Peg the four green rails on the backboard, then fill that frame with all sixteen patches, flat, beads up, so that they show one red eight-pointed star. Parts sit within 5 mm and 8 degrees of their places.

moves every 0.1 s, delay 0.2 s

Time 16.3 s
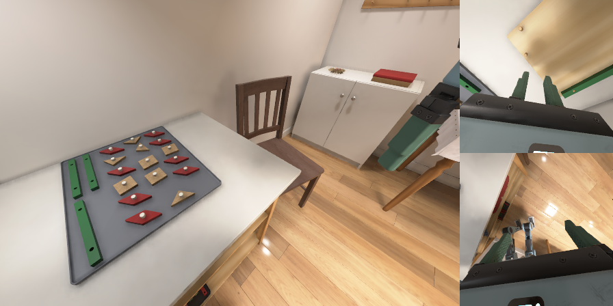C541 R570539289500600499600500500110e630518257 L354587282499600500400499494031e354544205 E500541

L547500509500481500500e499497515
L547500508500481500500e499496518
L547500508500481499500e500496521
L548500509500481499500
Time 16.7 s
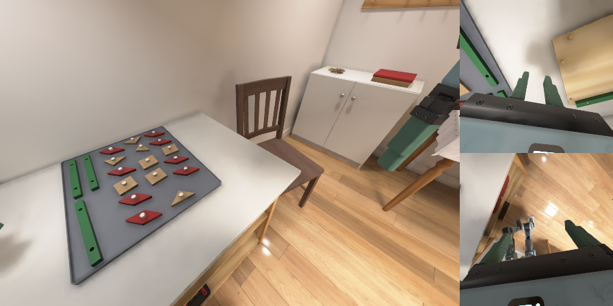C541 R570540289500600499600500500110e631519257 L372588285499600500405499470031e354544211 E500541

L547500509500481499500
L545504508500482499500
L542509507500483500500
L536513507500485500500
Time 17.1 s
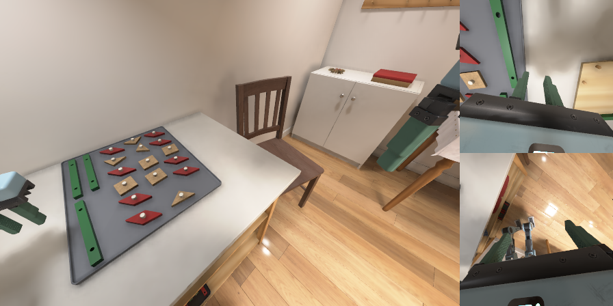C541 R570540289500600499600500500110e631519257 L392588289500600500416500445031e354542222 E500541

L530516506500487499500e504498523
L522515504500491499500e503498517
L514511503500494500500e503498513
L508507501
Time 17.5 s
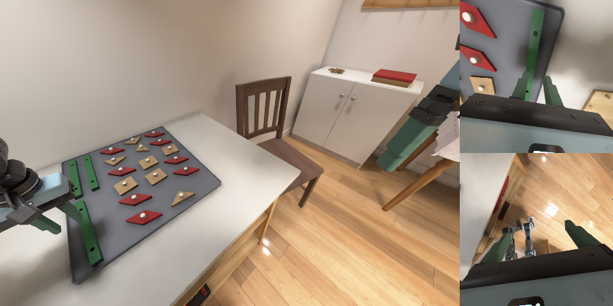C541 R570540289500600499600500500110e631519257 L406595292500600500428500430031e356541233 E500541

hold
L500501500
hold
L500500500500499500500
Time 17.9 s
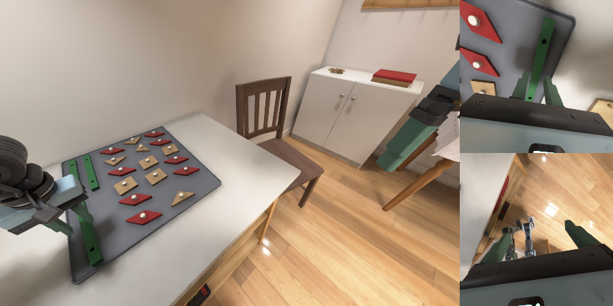C541 R570540289500600499600500500110e631519257 L408597292500600500430500429031e357541234 E500541

L500500500
hold
hold
L499505501
L499509501
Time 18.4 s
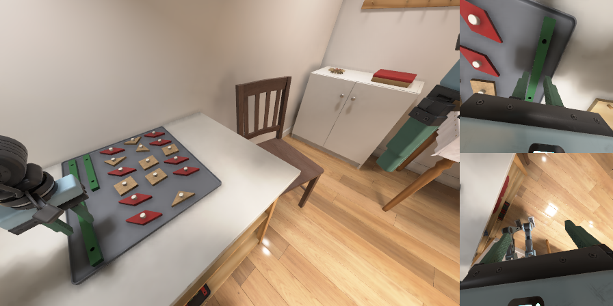C541 R570540289500600499600500500110e631519257 L408597292500600500430500428031e357541234 E500541

L499513501
L500513501
L500510500
L500506501
